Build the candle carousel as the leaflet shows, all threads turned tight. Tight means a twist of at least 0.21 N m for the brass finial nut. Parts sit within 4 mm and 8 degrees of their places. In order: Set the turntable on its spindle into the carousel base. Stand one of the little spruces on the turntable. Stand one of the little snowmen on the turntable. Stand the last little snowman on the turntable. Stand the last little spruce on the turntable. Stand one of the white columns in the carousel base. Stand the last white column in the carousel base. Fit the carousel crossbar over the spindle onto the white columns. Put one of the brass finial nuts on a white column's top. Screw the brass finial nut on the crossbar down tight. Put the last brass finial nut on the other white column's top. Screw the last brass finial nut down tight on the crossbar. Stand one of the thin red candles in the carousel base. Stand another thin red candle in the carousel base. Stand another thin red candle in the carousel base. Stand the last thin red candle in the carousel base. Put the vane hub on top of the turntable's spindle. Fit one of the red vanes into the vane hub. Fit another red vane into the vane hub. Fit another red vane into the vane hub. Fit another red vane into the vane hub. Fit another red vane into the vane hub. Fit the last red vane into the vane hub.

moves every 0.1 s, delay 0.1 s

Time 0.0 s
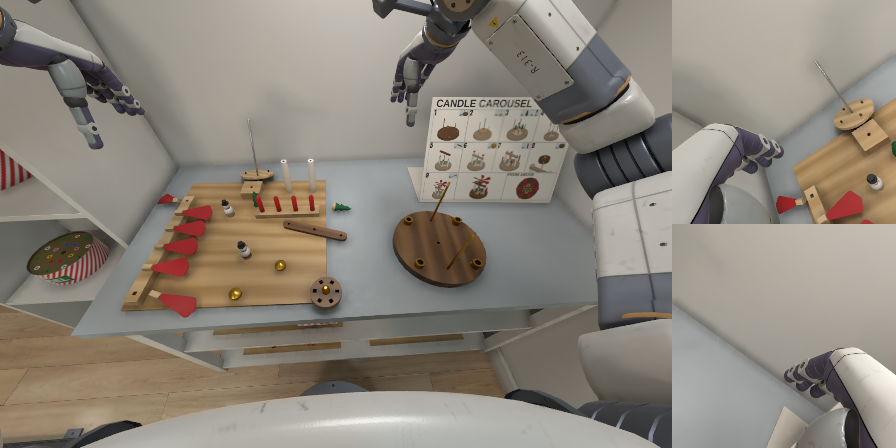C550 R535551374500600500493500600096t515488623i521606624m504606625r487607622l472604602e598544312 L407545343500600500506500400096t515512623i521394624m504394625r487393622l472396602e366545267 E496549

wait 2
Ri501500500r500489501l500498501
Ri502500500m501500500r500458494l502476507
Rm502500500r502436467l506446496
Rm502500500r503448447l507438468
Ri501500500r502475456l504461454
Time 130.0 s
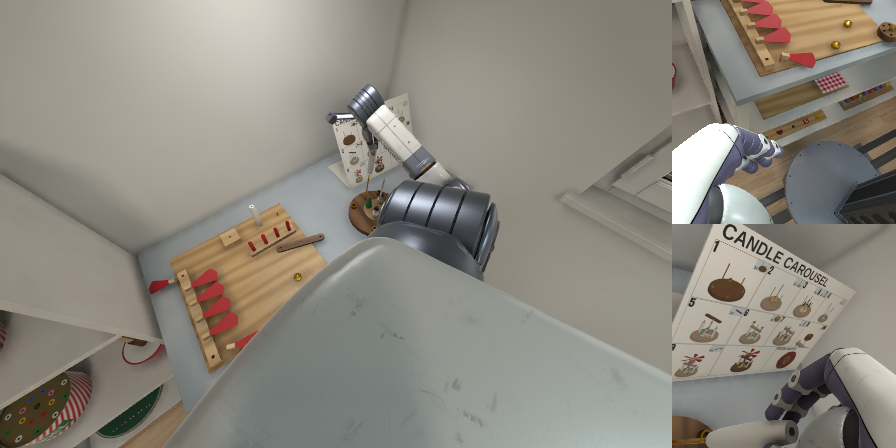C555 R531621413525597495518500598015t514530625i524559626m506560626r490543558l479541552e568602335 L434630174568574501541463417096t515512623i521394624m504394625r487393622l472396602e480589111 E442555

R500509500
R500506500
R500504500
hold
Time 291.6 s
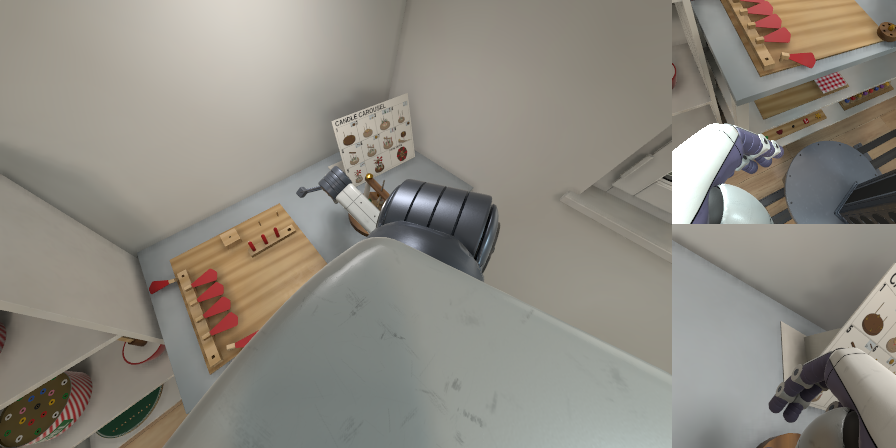C555 R491657388513599510476493597028t515526625i524568626m507569626r490540566l478539560e550629304 L434630174568574501541463417096t515512623i521394624m504394625r487393622l472396602e480589111 E442555

R438505471495481506500
R438505472495482506500
R439505472494484505500
R441505473495486503500
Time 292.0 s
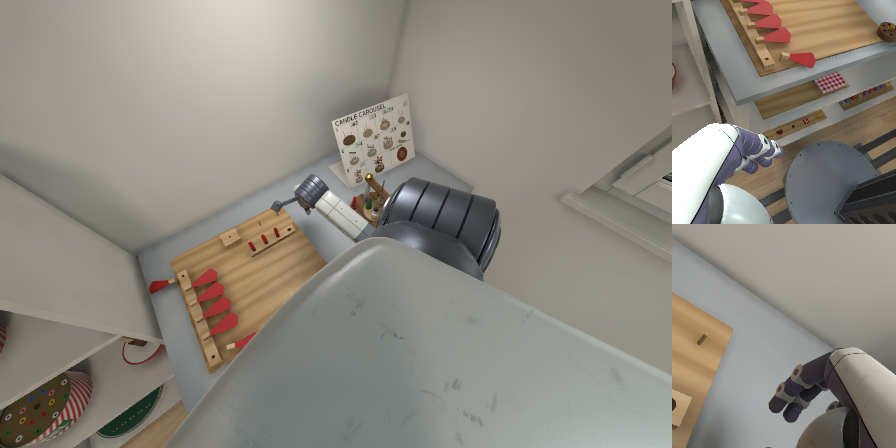C555 R468658377505600506455496589028t515526625i524568626m507569626r490540566l478539560e543631306 L434630174568574501541463417096t515512623i521394624m504394625r487393622l472396602e480589111 E442555

R446504476496489503500
R458503481497492502500
R472501487e484501503
R486500493500498501500e492500502
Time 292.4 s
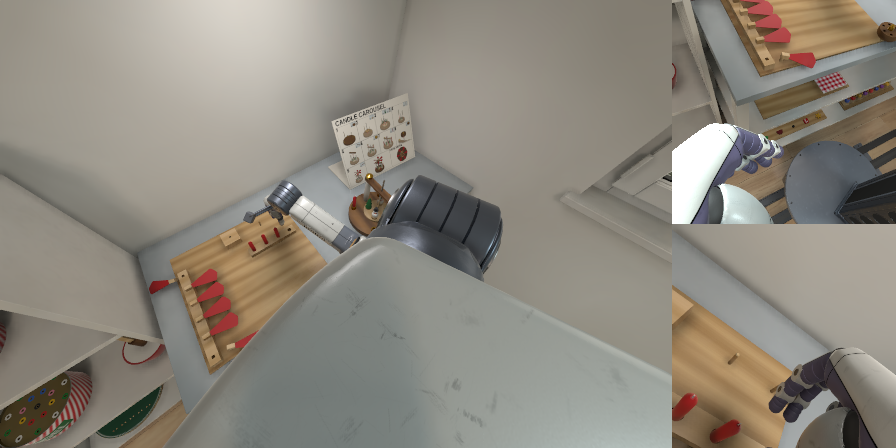C555 R445660366501600501440500580028t515526625i524568626m507569626r490540566l478539560e529632308 L434630174568574501541463417096t515512623i521394624m504394625r487393622l472396602e480589111 E442555

Re498500501
hold
hold
R500500500
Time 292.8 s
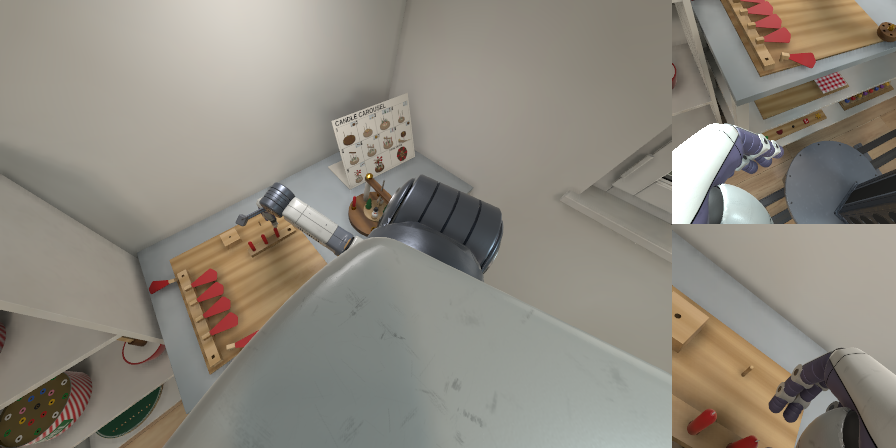C555 R443660365500600501440499580028t515526625i524568626m507569626r490540566l478539560e528632308 L434630174568574501541463417096t515512623i521394624m504394625r487393622l472396602e480589111 E442555

R500506500
R500518500499501500500
R500528500
R500532500
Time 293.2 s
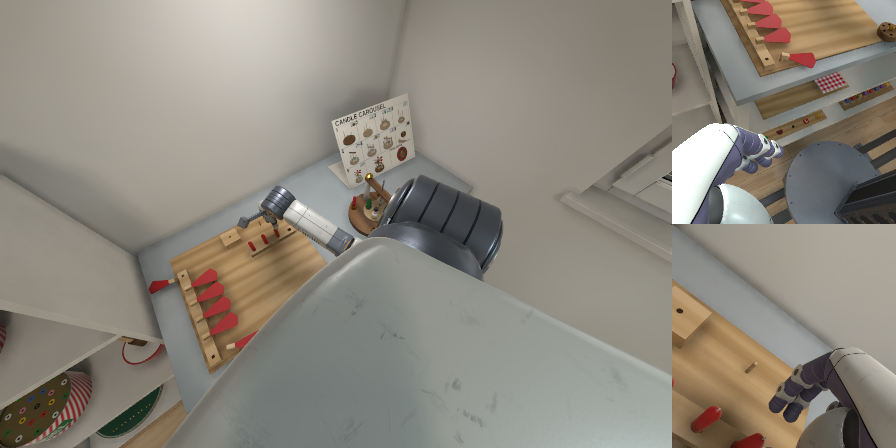C555 R443665365500600500440500580028t515526625i524568626m507569626r490540566l478539560e529632307 L434630174568574501541463417096t515512623i521394624m504394625r487393622l472396602e480589111 E442555

R501529500
R501523500
R500515500
hold
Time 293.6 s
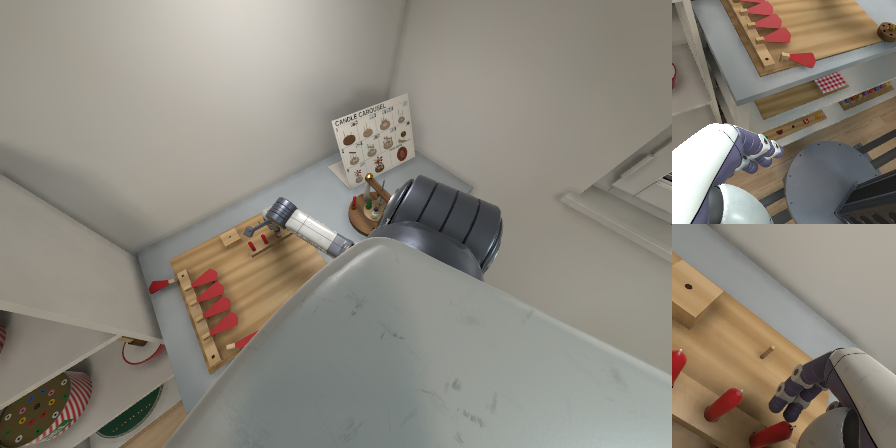C555 R443675365500600500440500580028t515526625i524568626m507569626r490540566l478539560e529633305 L434630174568574501541463417096t515512623i521394624m504394625r487393622l472396602e480589111 E442555

hold
R500500500
Rt500507500i500493500m500494500
hold
Ri500492500m500494500
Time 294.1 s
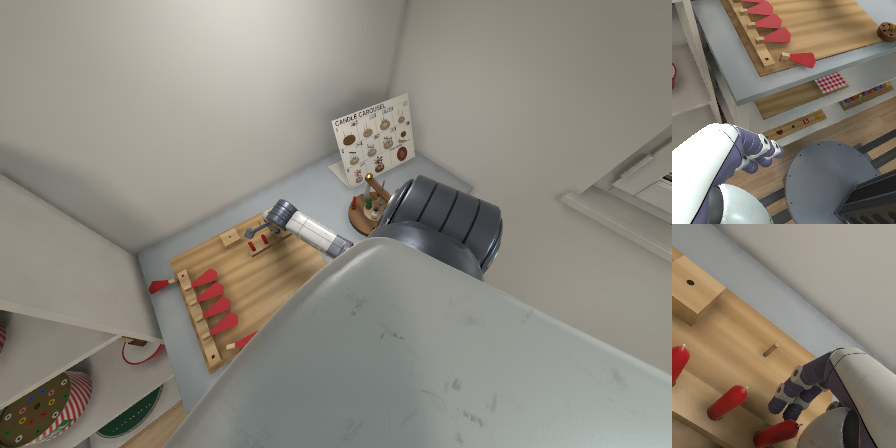C555 R443677365500600500440500580022t515528625i524565626m507566626r490540566l478539560e529633304 L434630174568574501541463417096t515512623i521394624m504394625r487393622l472396602e480589111 E442555

Rt500506499i500492499m500494499
Rt500505500i500493500m500494500
Rt500505500i500493500m500495500
Rt500499500i499499499m500495500
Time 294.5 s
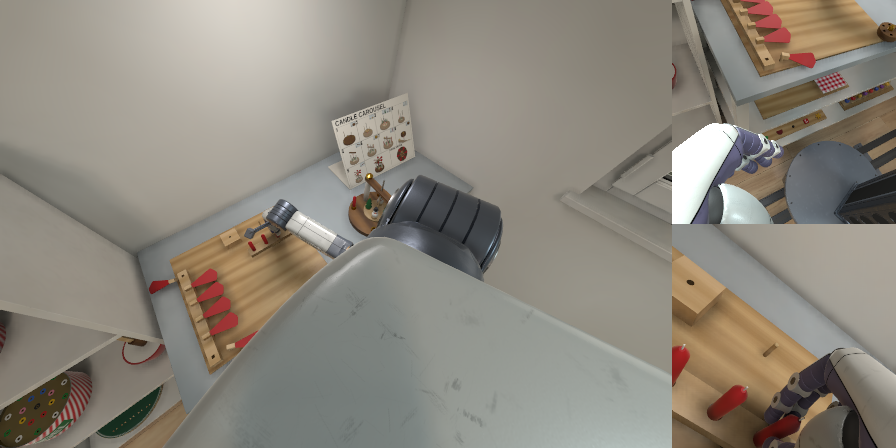C555 R443677365500600500440500580008t515534625i524557626m507559625r490540566l478539560e529633304 L434630174568574501541463417096t515512623i521394624m504394625r487393622l472396602e480589111 E442555

Rt501504498i499497498m500499499
Rt501508497i499496498m499498498r500501498l501500498
Rr500500497
Rl501500497
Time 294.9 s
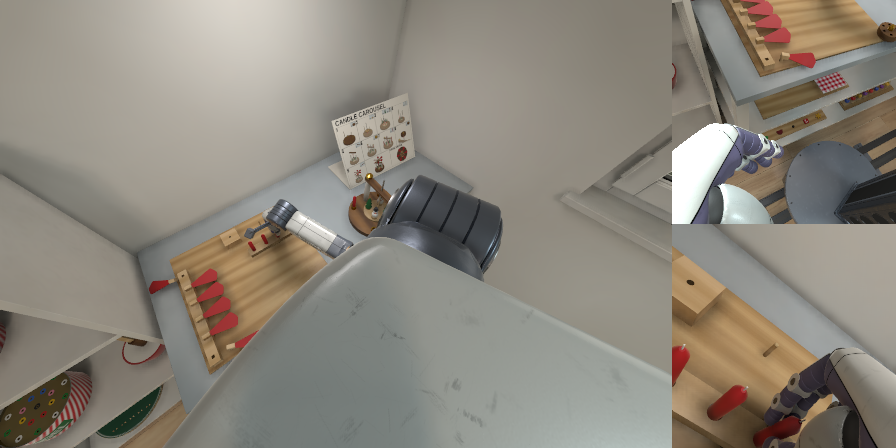C555 R443677365500600500440500580006t515535624i524556626m506558625r490540565l479539559e529633304 L434630174568574501541463417096t515512623i521394624m504394625r487393622l472396602e480589111 E442555

Rr500500497
Rt501505499i499497499m500499500l500500498
Rl500501498
Rr499501499
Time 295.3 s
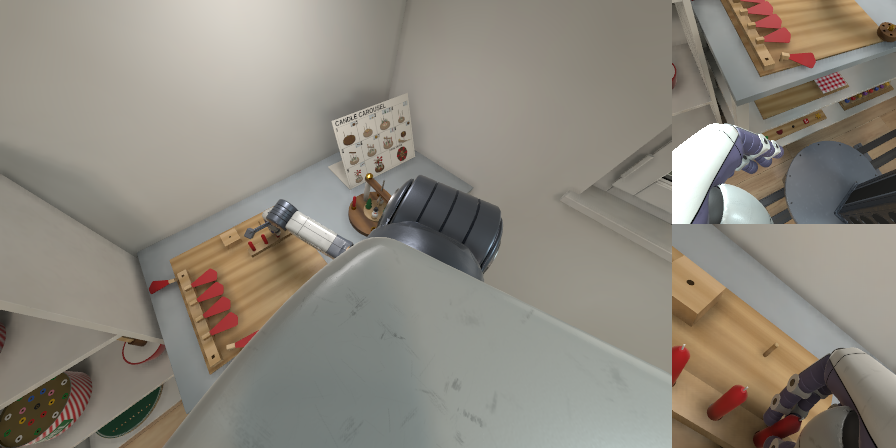C555 R443677365500600500440500580006t514535624i524555626m506558625r491540561l479539556e529633304 L434630174568574501541463417096t515512623i521394624m504394625r487393622l472396602e480589111 E442555

R500499500m500498499
R500489500
R500478502
R502472511
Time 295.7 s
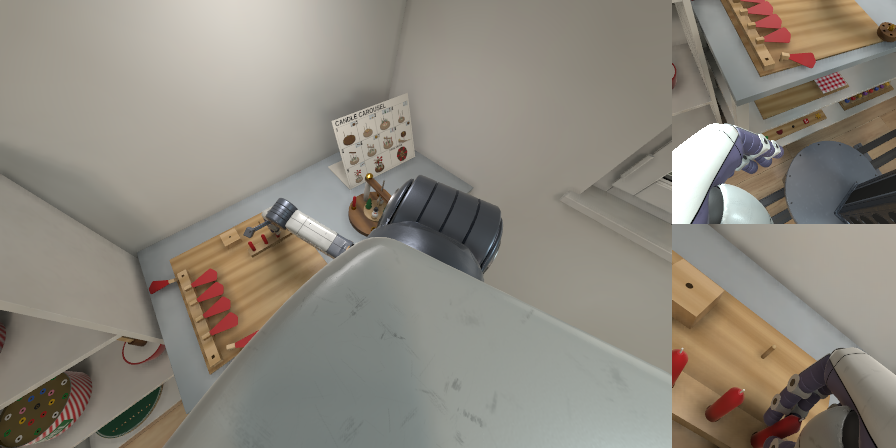C555 R443674365500600500440500580006t514535624i524555626m506558625r490541561l479540555e529633304 L434630174568574501541463417096t515512623i521394624m504394625r487393622l472396602e480589111 E442555

R505472523
R510474541500499500500
R515476553500498501500
R522476560500498501500
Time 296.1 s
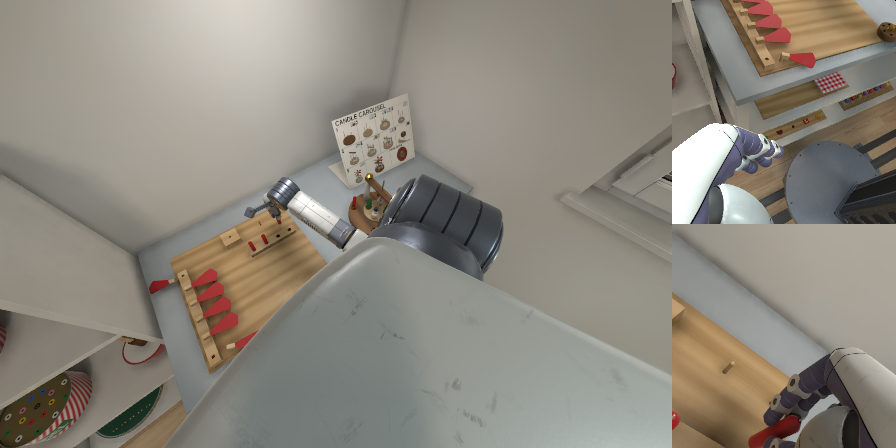C555 R445663377500600500440500580006t514535624i524555626m506558625r490541561l479540555e529631312 L434630174568574501541463417096t515512623i521394624m504394625r487393622l472396602e480589112 E442555

R527477560500498500500
R533478558501498500500
R537479556501497501500
R543480552501497501500t501506498i499496499r500500499
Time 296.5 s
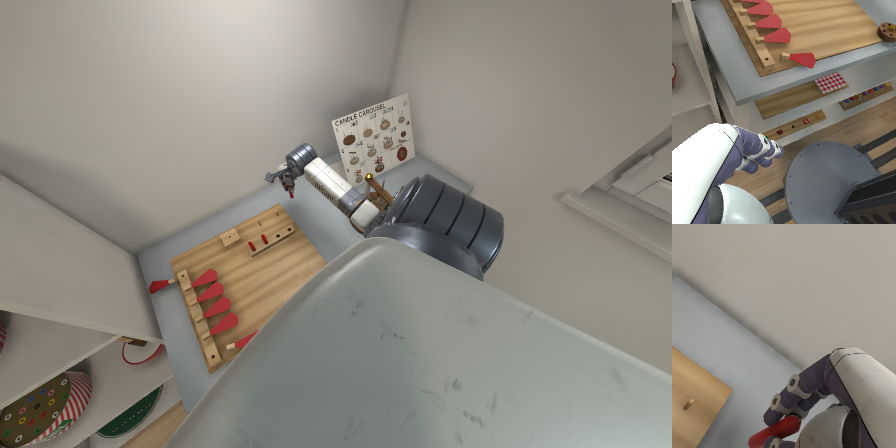C555 R457653401499600500437499578006t514535624i524555626m506558625r490541561l479540555e532623327 L434630174568574501541463417096t515512623i521394624m504394625r487393622l472396602e480589111 E442555

R548481548501497501500m500498499r500501499
R554484541501497501500l500501499
R559485535501497501500r500501499
R563488527501498500500
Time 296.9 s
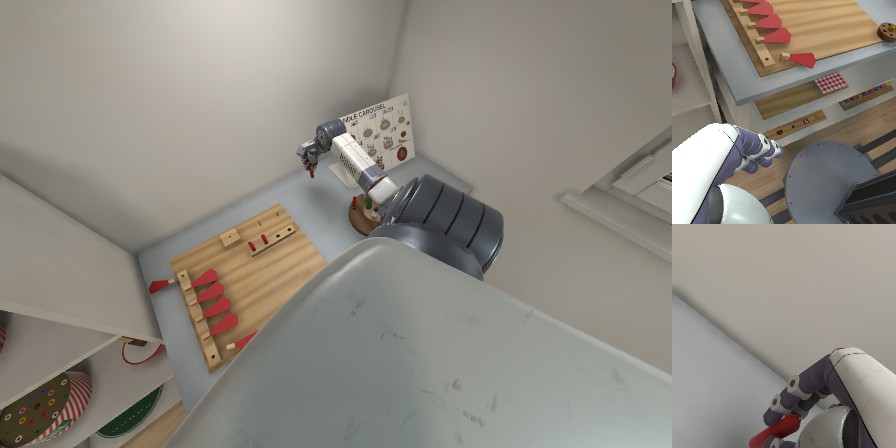C555 R478646420498600501434498575006t514535624i524555626m506558625r490542560l478541554e542614337 L434630174568574501541463417096t515512623i521394624m504394625r487393622l472396602e480589111 E442555

R566491520501498500500t501505499
R568496511501497500500t501506499
R570499505501497501500t501505499i499497499
R570504498501497501500r500500501l501499500
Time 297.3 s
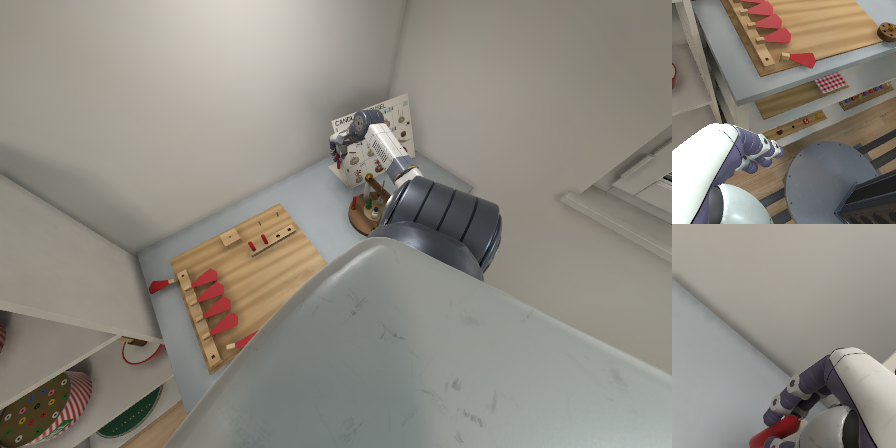C555 R505643428497600503431496572006t514535624i524555626m506558625r490542559l478541554e556608338 L434630174568574501541463417096t515512623i521394624m504394625r487393622l472396602e480589111 E442555

R568510492l501499501
R565518486500498500500m500499500
R561525482500498500500
R551535481500498500500
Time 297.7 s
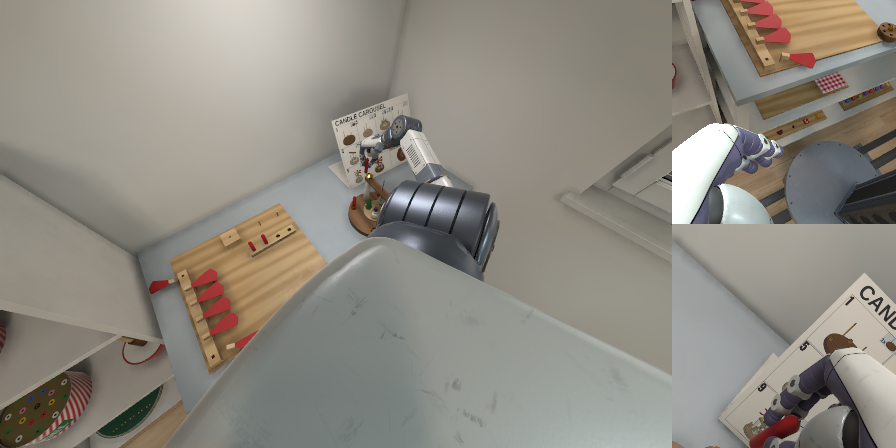C555 R533648424495600504429494570006t514535624i524555626m506558625r490542560l479540555e568607329 L434630174568574501541463417096t515512623i521394624m504394625r487393622l472396602e480589111 E442555

R538541484
R523540489500499499500
R510530496
R502517499500499500500
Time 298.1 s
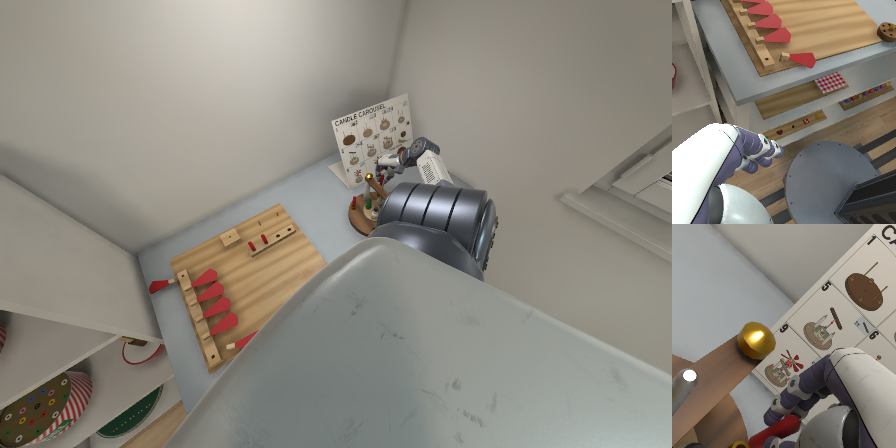C555 R547663418495600504427494568006t514535624i524555626m506558625r490542560l479540555e571611322 L434630174568574501541463417096t515512623i521394624m504394625r487393622l472396602e480589111 E442555

hold
hold
hold
R500502500500500501500
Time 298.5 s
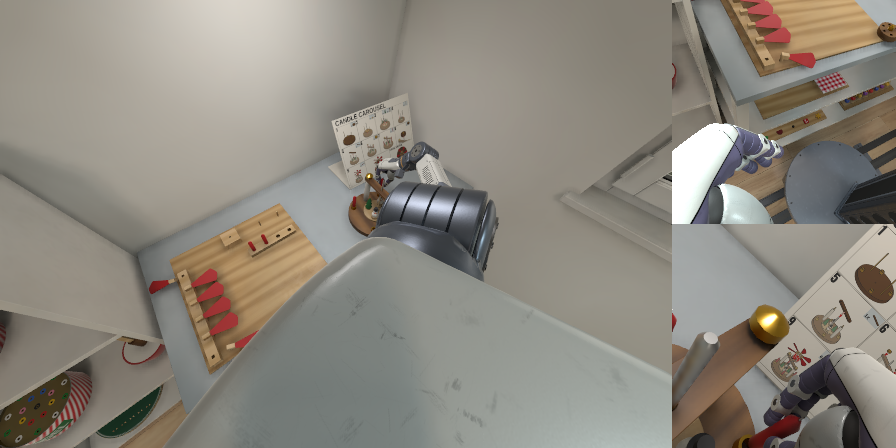C555 R547666418495600504427494568006t514535624i524555626m506558625r490542560l479540555e570612322 L434630174568574501541463417096t515512623i521394624m504394625r487393622l472396602e480589111 E442555

R500505501501500502500
R500505501
R500504500
R500504499
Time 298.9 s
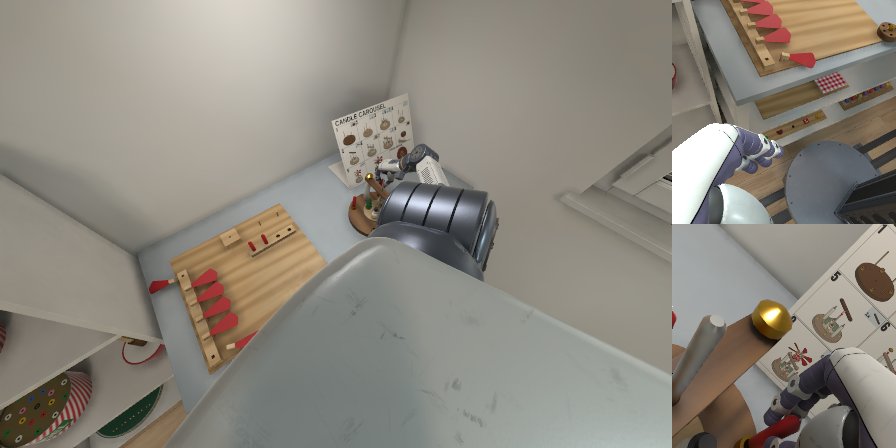C555 R547668418493600505427492568006t514535624i524555626m506558625r490542560l479540555e569612322 L434630174568574501541463417096t515512623i521394624m504394625r487393622l472396602e480589111 E442555

R500505499
R500505500
R500506500
hold
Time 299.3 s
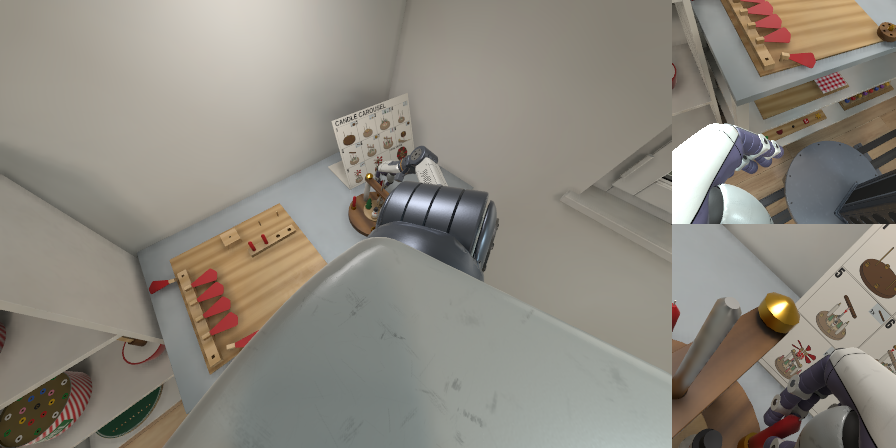C555 R547670418493600505427492568006t514535624i524555626m506558625r490542560l479540555e568613322 L434630174568574501541463417096t515512623i521394624m504394625r487393622l472396602e480589111 E442555

hold
R500500501
hold
hold
R500505500
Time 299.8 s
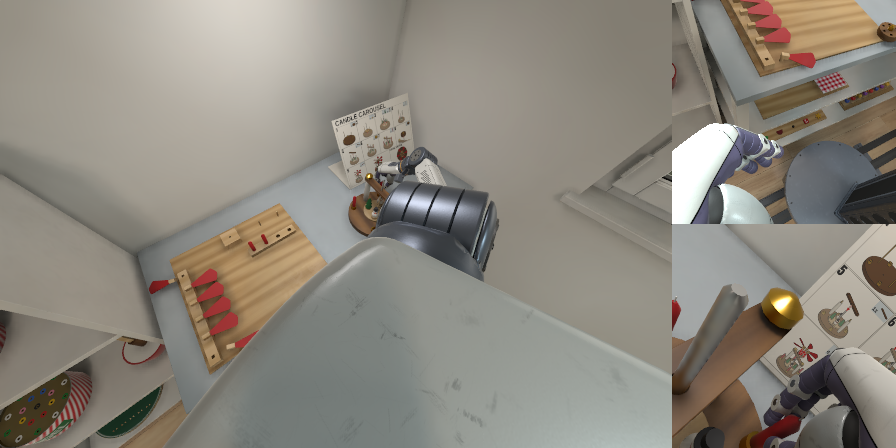C555 R547670418493600505427492568006t514535624i524555626m506558625r490542560l479540555e568613322 L434630174568574501541463417096t515512623i521394624m504394625r487393622l472396602e480589111 E442555

R500509500499500501500
R500508500
hold
hold
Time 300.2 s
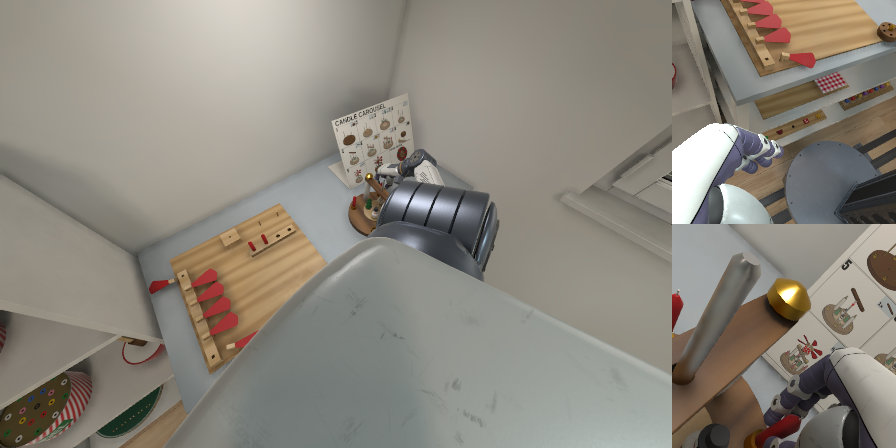C555 R547673418493600504427492568006t514535624i524555626m506558625r490542560l479540555e567613323 L434630174568574501541463417096t515512623i521394624m504394625r487393622l472396602e480589111 E442555

hold
Rt501502499i500498499
Rt499500500i500499500m500499500
Rt500498500i500502500m500502500
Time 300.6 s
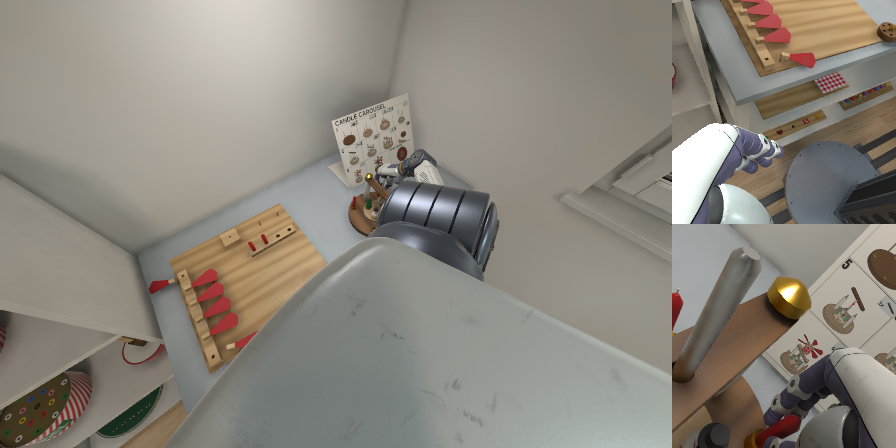C555 R547673418493600504427492568006t514535624i524555626m506558625r490542560l479540555e567613323 L434630174568574501541463417096t515512623i521394624m504394625r487393622l472396602e480589111 E442555

Rt500496500i500505500m500505500
Rt501490500i500513500m500511500r500499501l500500501
Rt501492500i500512500m500508500r500500502l500500502
Rt501496500i500507500r500500502
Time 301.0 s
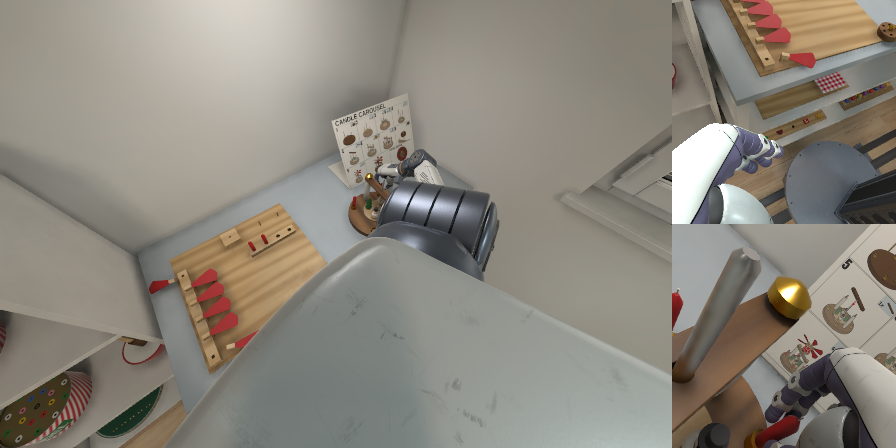C555 R547673418493600504427492568021t514528624i524564626m506565625r490541561l479540555e567613323 L434630174568574501541463417096t515512623i521394624m504394625r487393622l472396602e480589111 E442555

Rr500500502l500500502
Rr500500502l500500502
Rr500500502
R500494500r500500502
